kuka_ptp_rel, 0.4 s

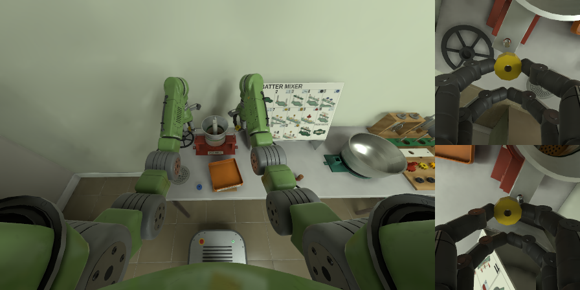R joints -6 36 28 50 122 148 100, 646 -131 216, 2 3 -100, 90 44 3, 23, tips 19 -19 147, 18 20 147, -18 5 142, -18 -6 142. L joints -4 32 28 57 115 154 145, 633 157 211, 2 -1 -100, -90 -44 -1, 23, tips 19 20 146, 18 -19 146, -18 -6 142, -18 6 142. Torso joints 829. Base. Head 0 55. Camera 110 0 805, 57 0 -82, 0 -100 0

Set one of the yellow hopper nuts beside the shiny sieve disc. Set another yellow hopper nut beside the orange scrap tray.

R: PTP_REL {A1 4.70, A2 -18.54, A3 5.07, A4 15.74, A5 3.32, A6 1.37, A7 5.17}
R: GRIP(8.4)
L: PTP_REL {A1 6.97, A2 -9.61, A3 -2.02, A4 10.22, A5 8.80, A6 -9.00, A7 -8.01}
L: GRIP(8.6)
SET_torso({t1 4.0})
